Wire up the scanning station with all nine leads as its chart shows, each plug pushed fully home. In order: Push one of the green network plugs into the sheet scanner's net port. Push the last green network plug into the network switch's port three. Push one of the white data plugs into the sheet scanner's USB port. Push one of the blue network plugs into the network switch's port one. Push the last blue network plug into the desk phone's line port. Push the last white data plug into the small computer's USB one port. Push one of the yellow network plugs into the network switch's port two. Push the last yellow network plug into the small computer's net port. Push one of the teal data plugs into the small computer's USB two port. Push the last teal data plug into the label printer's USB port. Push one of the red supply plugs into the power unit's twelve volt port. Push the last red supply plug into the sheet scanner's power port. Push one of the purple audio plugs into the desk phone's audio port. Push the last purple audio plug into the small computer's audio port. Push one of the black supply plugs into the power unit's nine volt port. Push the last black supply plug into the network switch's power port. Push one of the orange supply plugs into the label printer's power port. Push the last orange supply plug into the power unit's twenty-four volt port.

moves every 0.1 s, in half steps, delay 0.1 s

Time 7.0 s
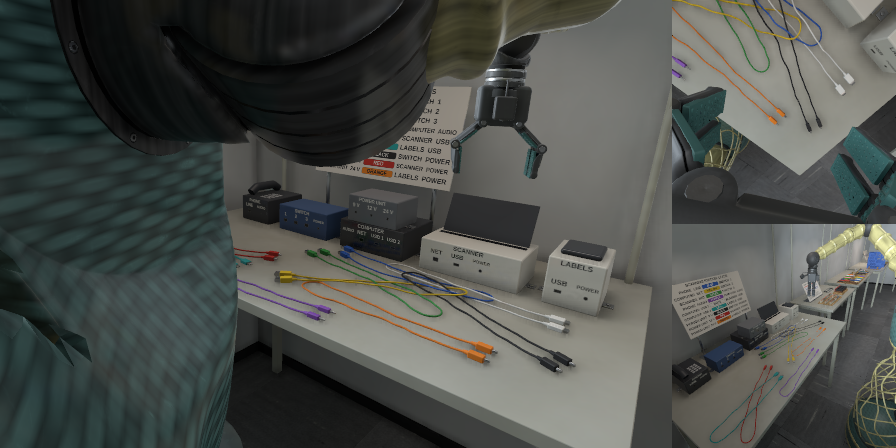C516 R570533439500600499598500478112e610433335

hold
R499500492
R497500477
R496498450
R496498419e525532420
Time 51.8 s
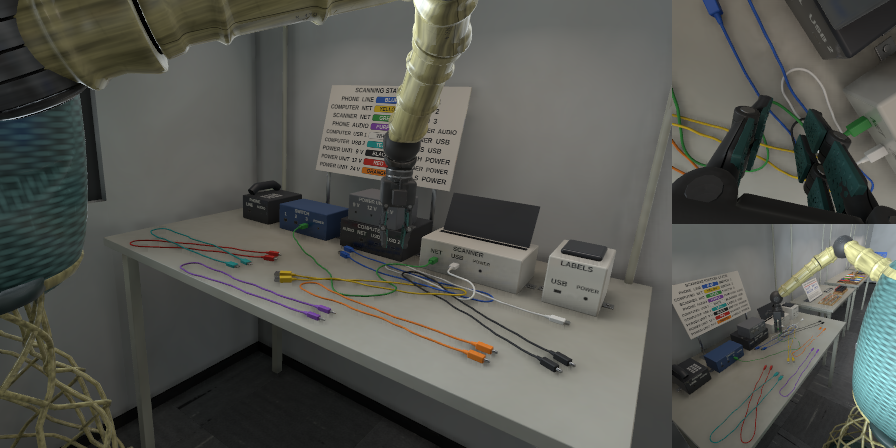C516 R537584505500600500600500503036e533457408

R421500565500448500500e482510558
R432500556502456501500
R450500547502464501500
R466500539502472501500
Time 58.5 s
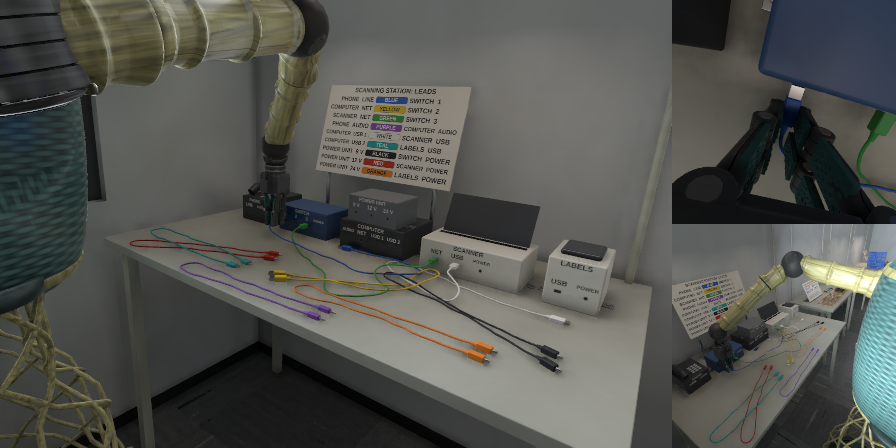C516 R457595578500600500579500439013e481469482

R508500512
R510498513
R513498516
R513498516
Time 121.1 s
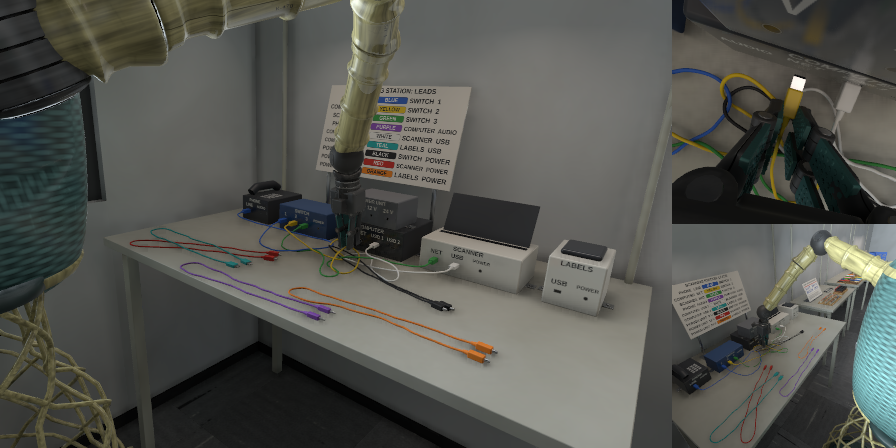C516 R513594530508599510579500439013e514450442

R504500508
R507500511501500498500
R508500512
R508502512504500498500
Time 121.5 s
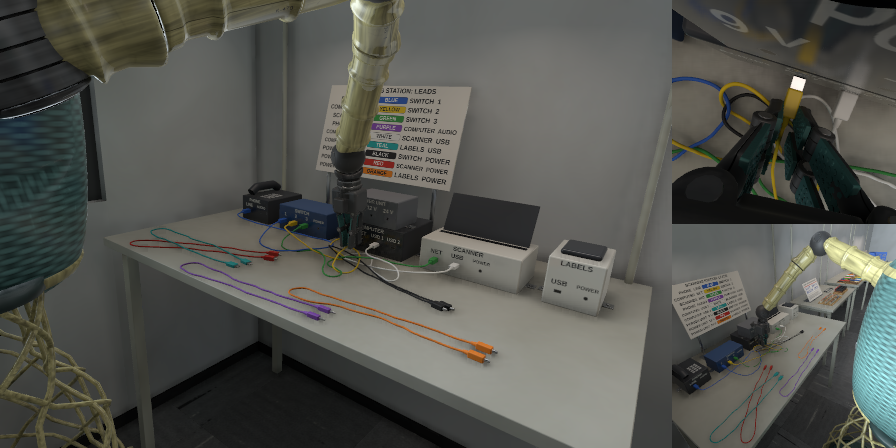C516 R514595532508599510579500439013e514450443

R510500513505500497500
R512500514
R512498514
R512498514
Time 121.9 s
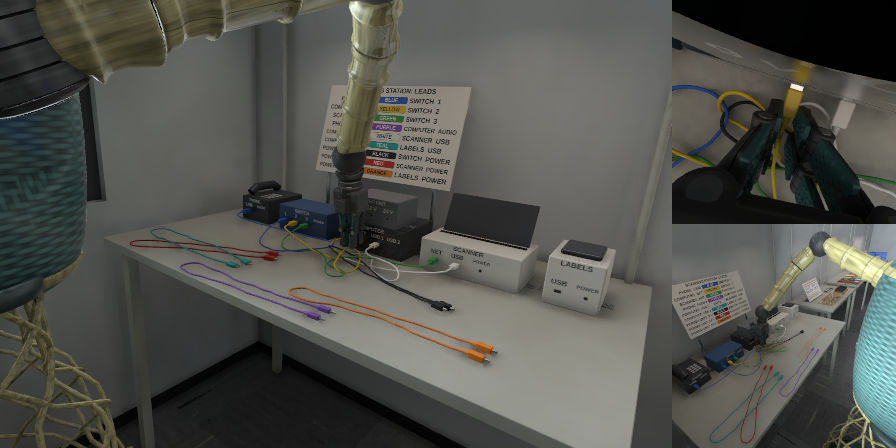C516 R516595533509599512579500439014e514451444

R508498509
R503498502
R500498500
hold
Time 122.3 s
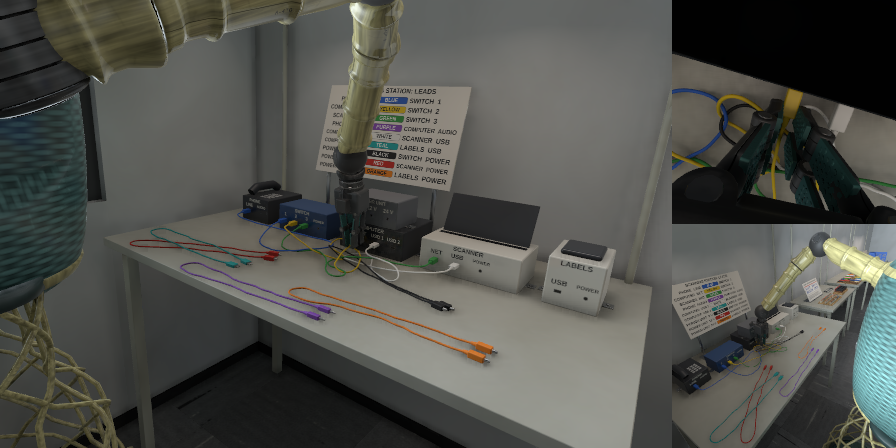C516 R516595534509599512579500439013e514452444

R500498500
hold
hold
R500498500501500498522
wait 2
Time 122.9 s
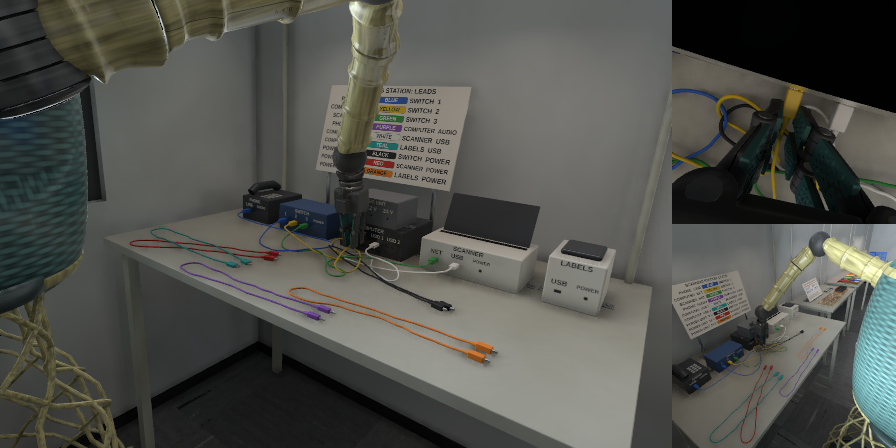C516 R516595534510599513579500439018e514451444

R498500499500500500500
Re507506495
hold
R500494500
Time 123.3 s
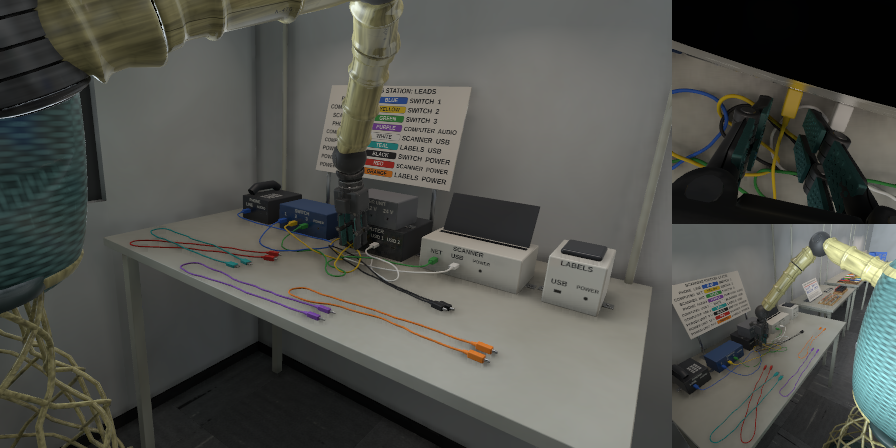C516 R516595534510599513579500439036e514451444

R498480499
R491462493
R481450482500504500500
R458452472500520500500e475440493
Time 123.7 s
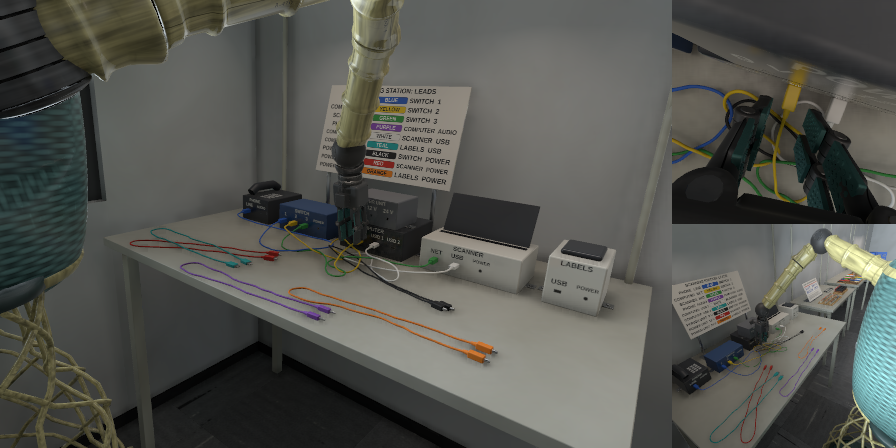C516 R515590533510599513579500439036e514448442

R428466468499542502500
R408484468498560503500
R398494470496568502500e410440561
R394500469496572505500
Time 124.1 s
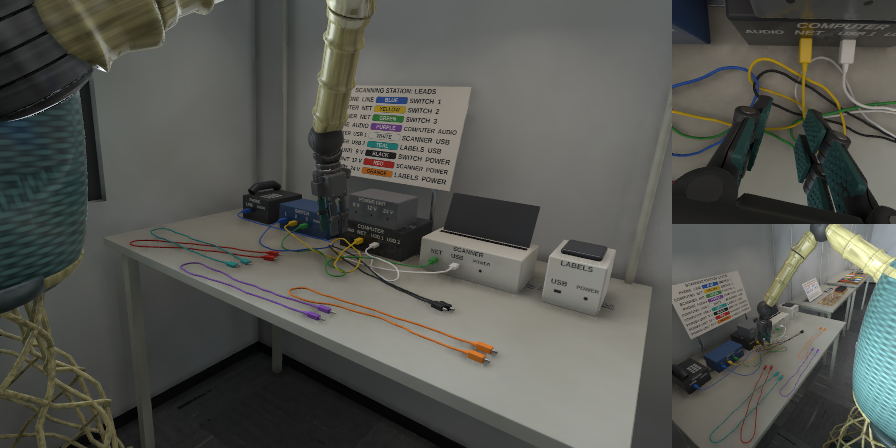C516 R499583526513599509554501416036e503433446

R397502469496574505500
R397502469498574503500e401462557
R396502471499574504500
R396502471499574504500
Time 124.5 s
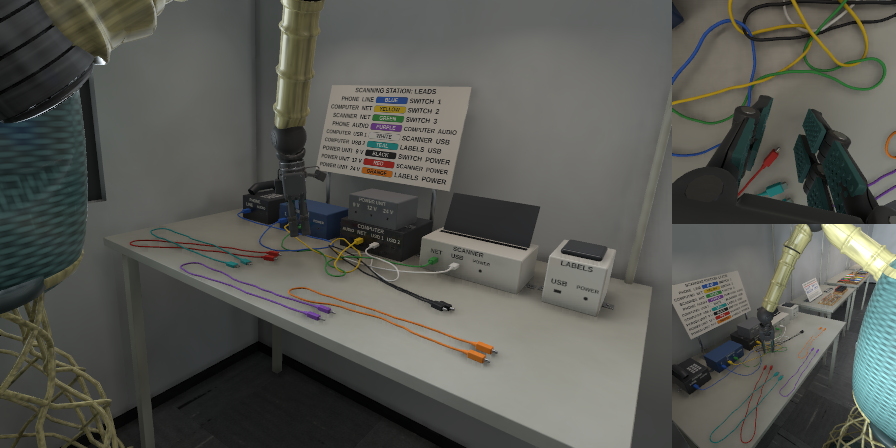C516 R477583519513599501502500400036e482423459

R398502470499574504500e404474541
R402502473499568504500e415480532
R410500475500562503500e426484526
R425500479500552503500e437486519
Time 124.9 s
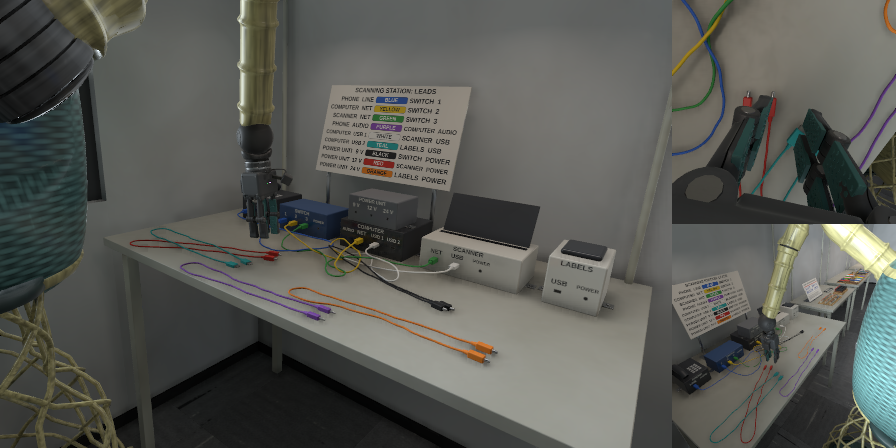C516 R456584513510599495451500413036e460417468

R441500484500542503500e452490513
R457502489500530503500
R474500494500520503500
R485500496500510503500
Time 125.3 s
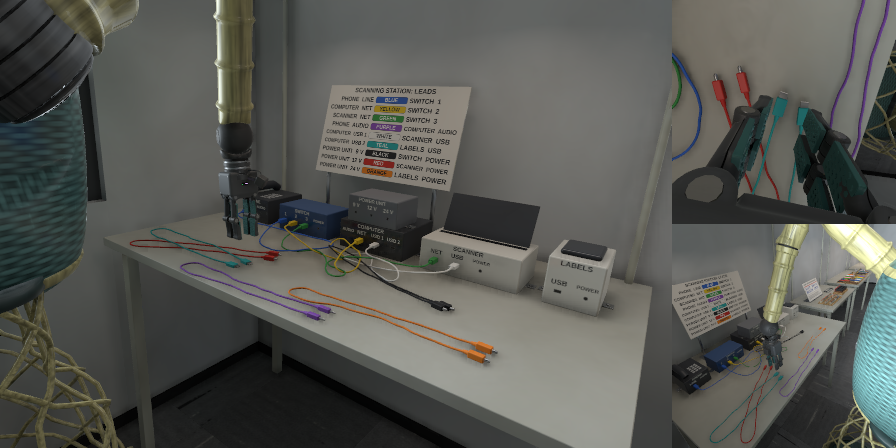C516 R445584510507599493428500430036e448415471

R494500498500504500500
hold
hold
hold
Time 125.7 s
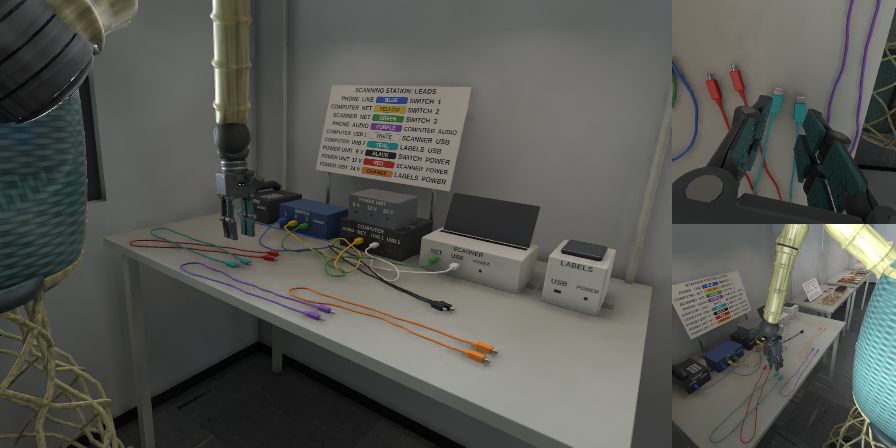C516 R443584510507599493426500433036e446414472

R498510506500498500488
R496524512
R492540519500496500500
R491550524e501546534
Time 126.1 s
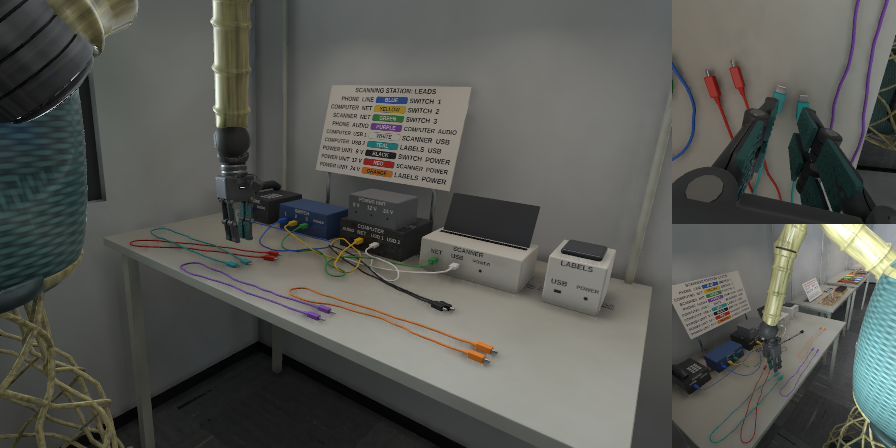C516 R443587512507599493427500432024e446417474

R493550518500498500500e510546529
R498542512502498501500
R499534504
R497530500e500524516
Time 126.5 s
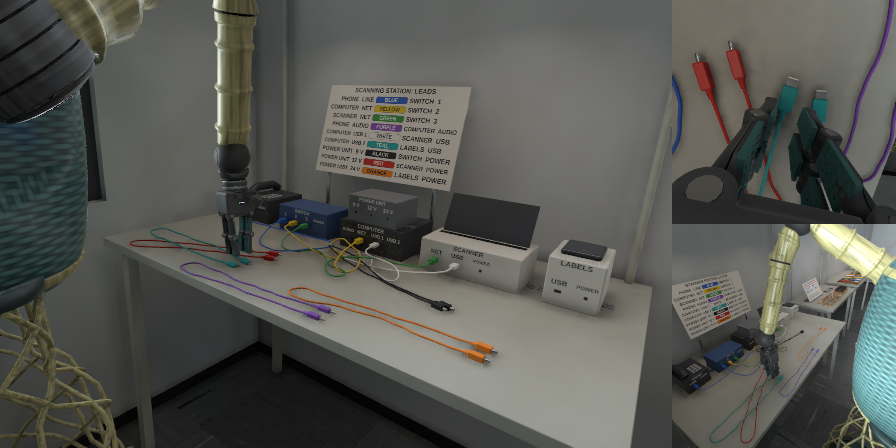C516 R442597515506600493428500430024e447426480

R498524499e503520512
R500518500
R500514500
hold
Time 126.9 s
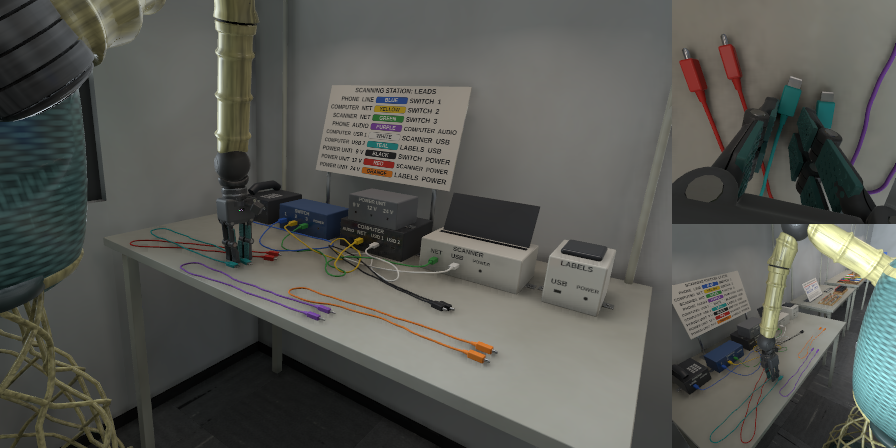C516 R442601515507600494428500430023e447430482

hold
R500508500497500500477
hold
hold
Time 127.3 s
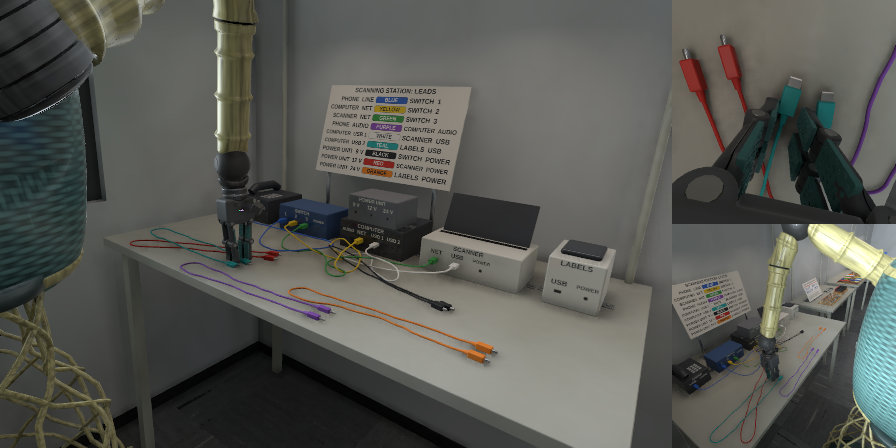C516 R442601515506600494428500430017e447430482

R500508500
R500500500
R500488500
R500462500
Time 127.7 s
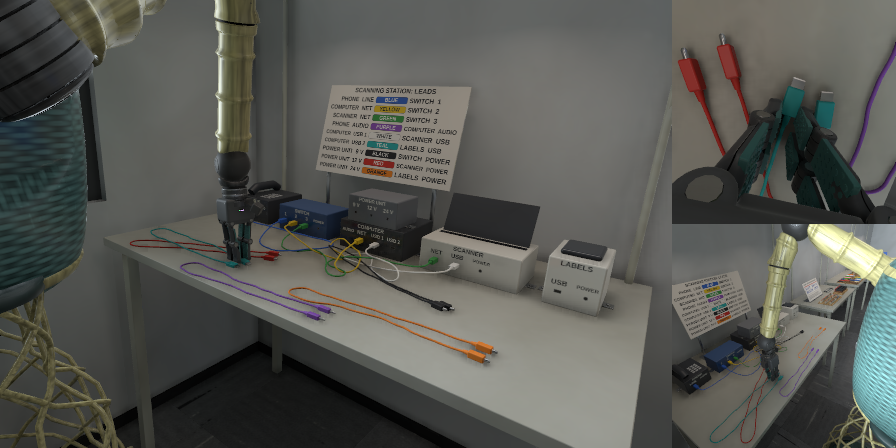C516 R442601515506600493428500430016e448430482

R500430500e514446460
R517412498500492500500e536438445
R547412499500476500500e565442431
R579432497500458500500e592462430
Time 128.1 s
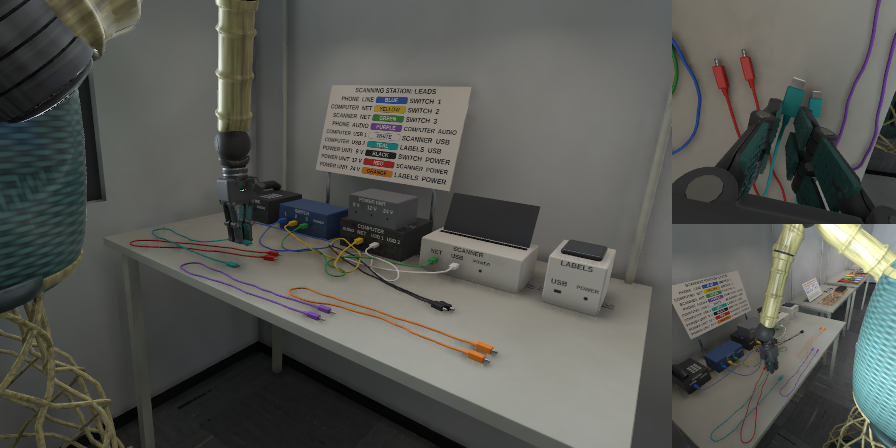C516 R444586515507600494432501427016e450420475

R603462495500444500500e609490433
R617486494500436500500e618512438
R622496495498434499500e617522437
R622498495498434499500e612528433
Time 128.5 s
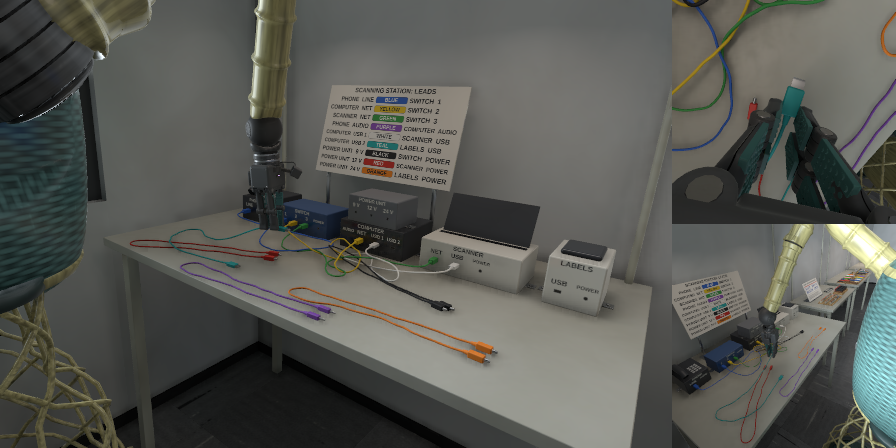C516 R466579514508600497468500405016e473416460

R622500495501434498500e610534429
R621500496501434498500e607538424
R619500495501434498500e600544419
R619500495501434498500e596548415
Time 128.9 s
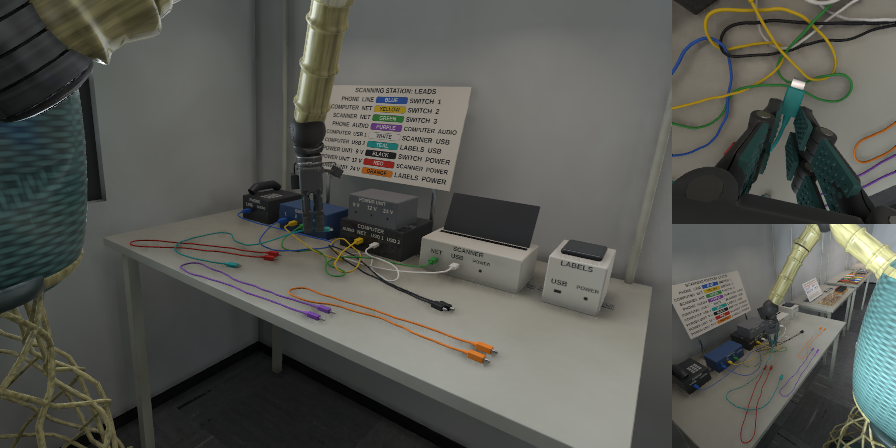C516 R492579513509600501517500402016e498424444

R619498495501434498500e588552414
R616502495500436497500e578558421
R609510497500440497500e565562434
R596524502500450500500
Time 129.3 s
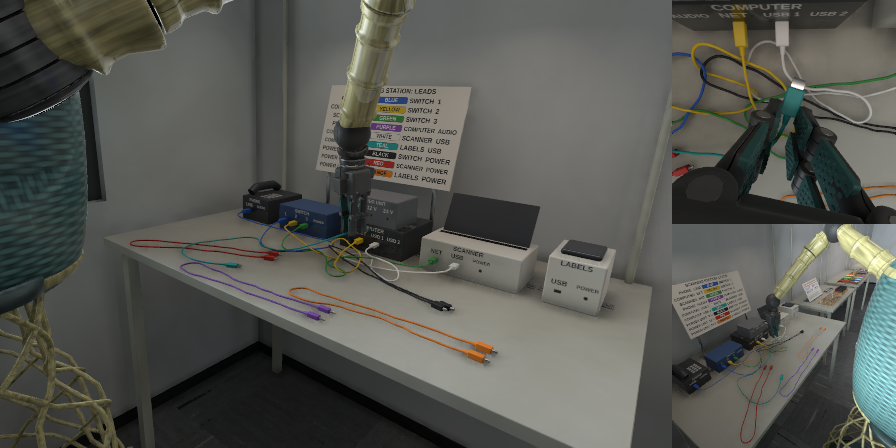C516 R518580511507600505561500421016e517436425

R576538507500462500500
R550548511501476498500
R527550514501488498500
R510542513
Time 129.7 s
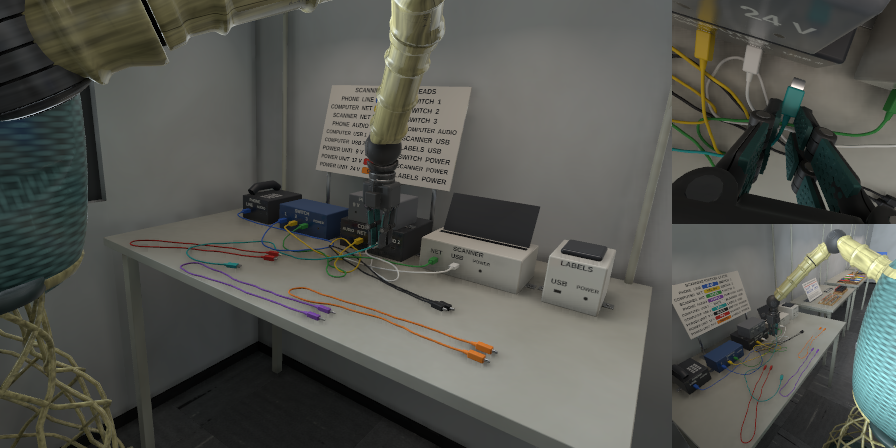C516 R533588513505600507579500438016e526449420

R502530507e503524515
R499516504
hold
hold
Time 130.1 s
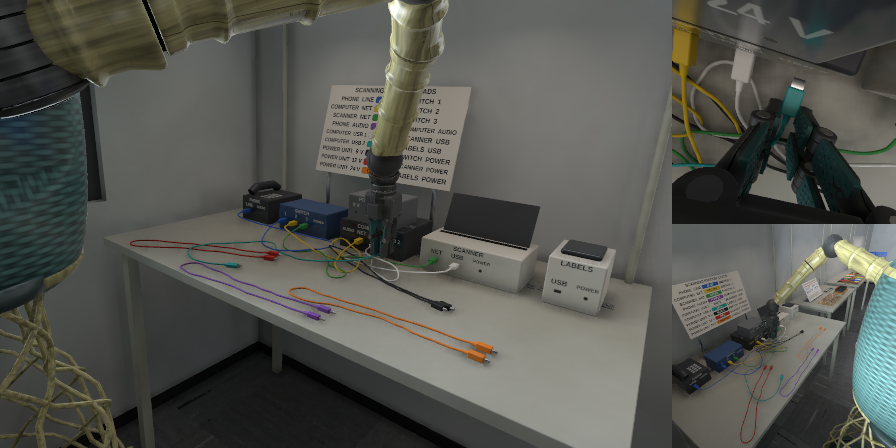C516 R534594514505600507579500439016e527455422

hold
hold
R502498501
R502500504
R502500507
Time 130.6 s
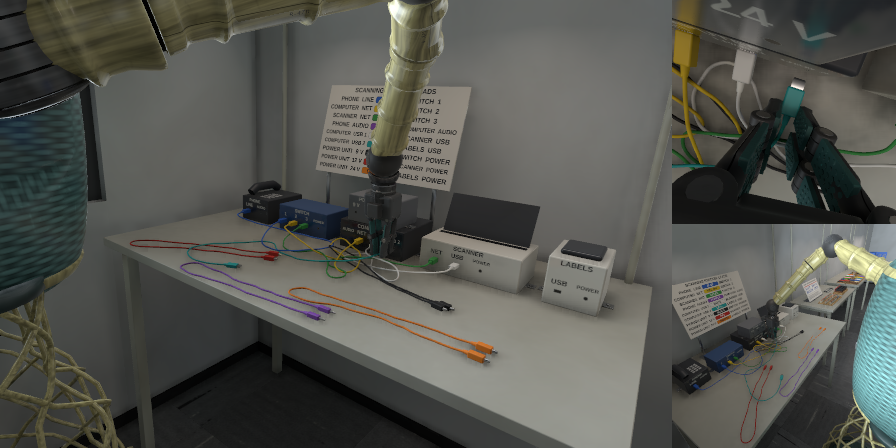C516 R534594514505600507579500439016e527455423

R504500508
R507498508501500498500
R507500508502500497500
R505500509505500497500
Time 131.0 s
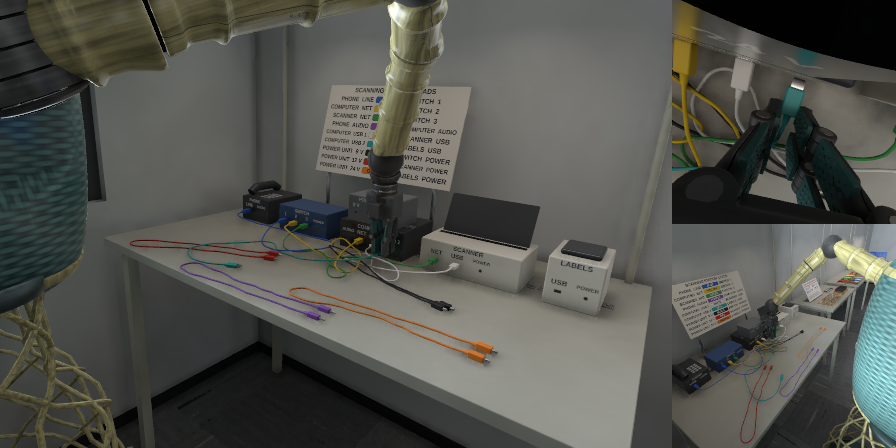C516 R535594516505600507579500439016e527455424

R507500511505500497500
R510500516
R514500518
hold
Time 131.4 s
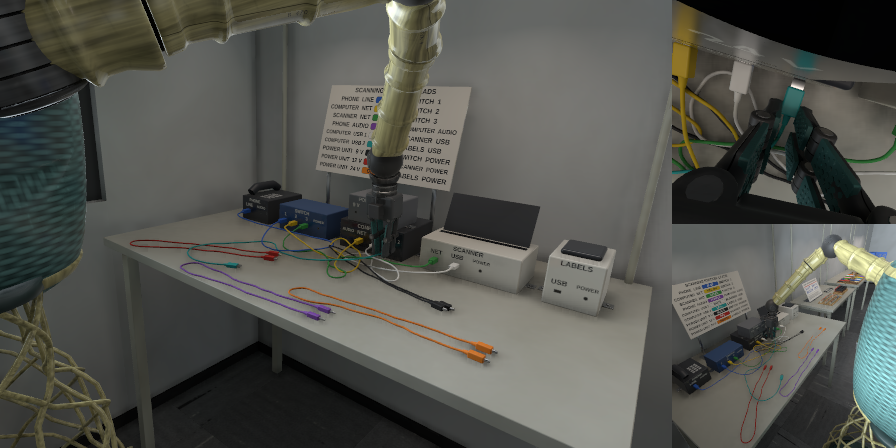C516 R535594516507599508579500438016e526455424

hold
R510500513
R508498509
hold
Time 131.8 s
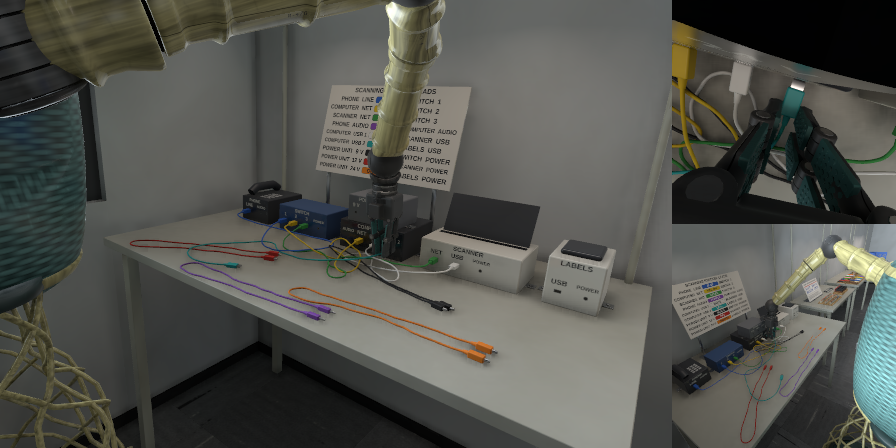C516 R535594516506599508579500438016e526455425

R507498511
R507498511
hold
R505498509
R500498503501498498500
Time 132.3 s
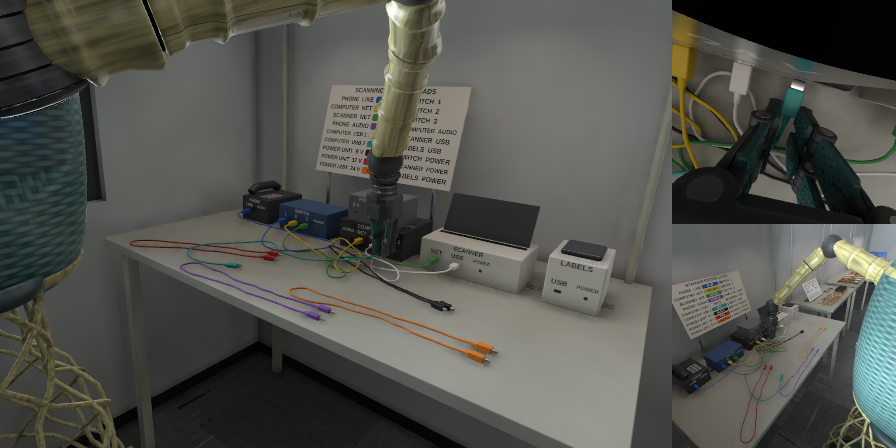C516 R535594516507599508579500438016e526455425

R495496496500498500500e503500492
R492496491499498502500
R492496488498500503500
R495498493
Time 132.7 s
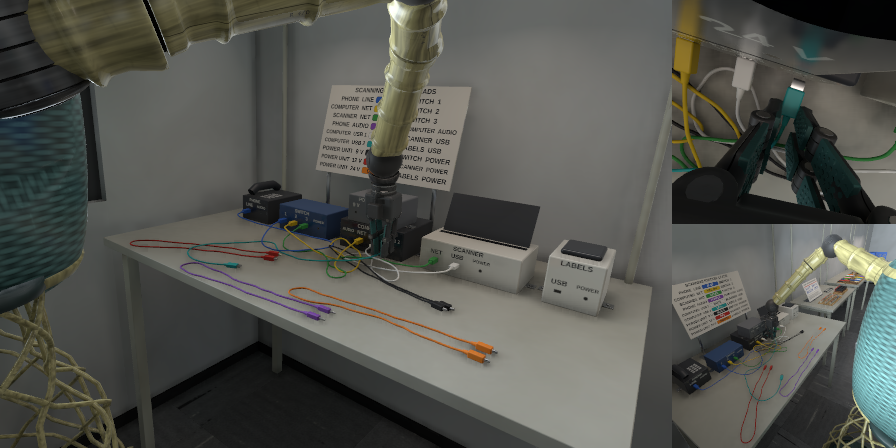C516 R534594515506600508580500439016e527455423

R497500498
hold
hold
R502496501
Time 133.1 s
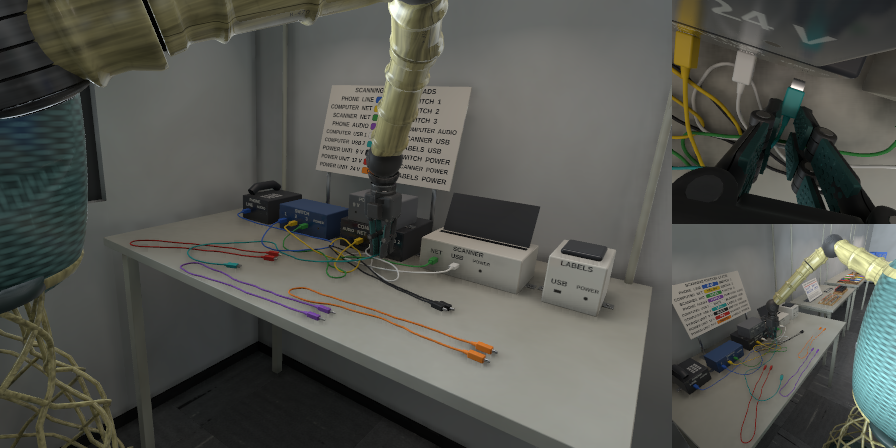C516 R534594515505600507579500439016e527455423

R503494502
R503496505
R502498507
R505500509501500498500
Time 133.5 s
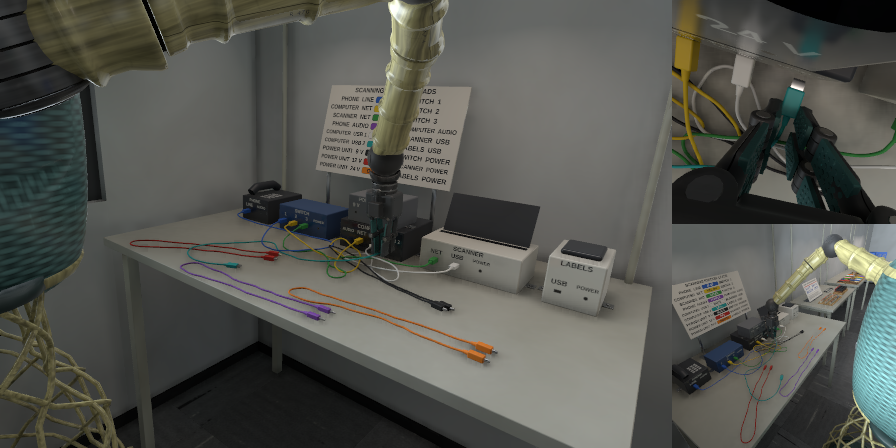C516 R534593515505600507579500439016e527455423

R508500512504500495500
R505500509
hold
hold
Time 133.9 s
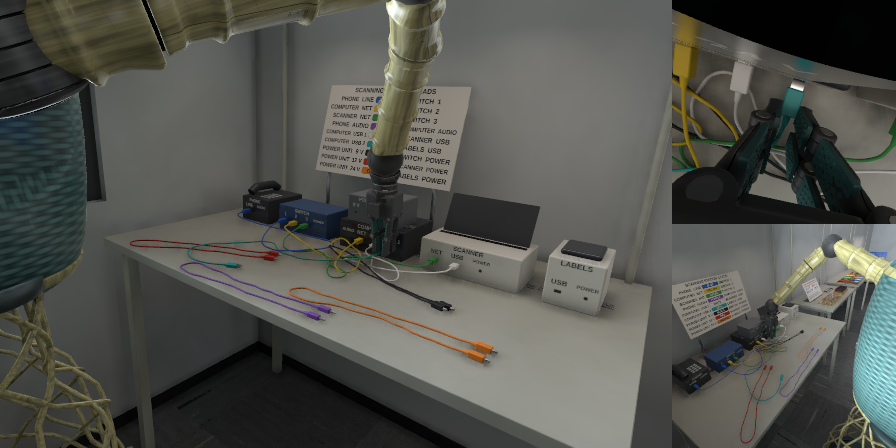C516 R535594516507599508579499439016e526455424

R507500508504500498500
R508500512
R510500516
R512500517
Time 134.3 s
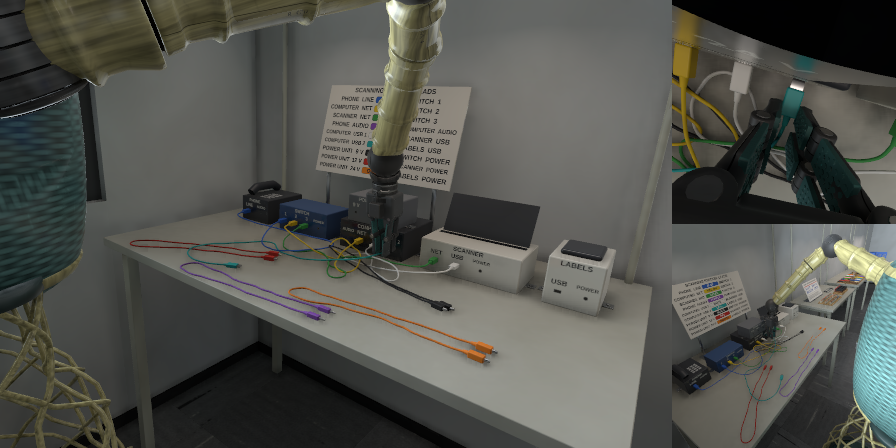C516 R535594516507599508579500439016e526455424

R514500518
R512500517
R510500513
R505500509
